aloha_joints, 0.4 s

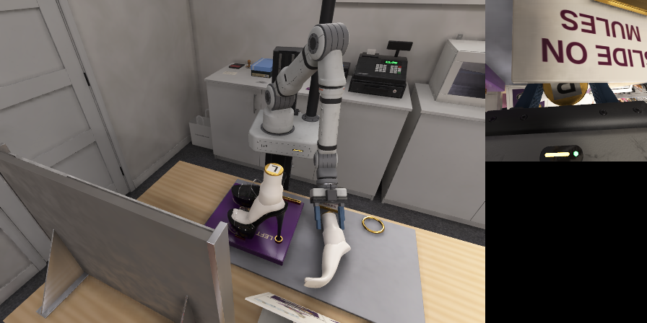R joints -33 41 128 23 -40 -6, 561 255 38, 74 18 -64, -24 97 0, 63. Torso joints 594. Base. Camera 1154 132 702, -77 -22 -59, -26 96 -2
[-0.572, 0.723, 2.235, 0.402, -0.700, -0.097, 0.57, 0.594, 0.000, 0.000, 0.000]

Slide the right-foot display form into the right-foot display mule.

[-0.572, 0.724, 2.233, 0.403, -0.698, -0.099, 0.35, 0.594, 0.000, 0.000, 0.000]
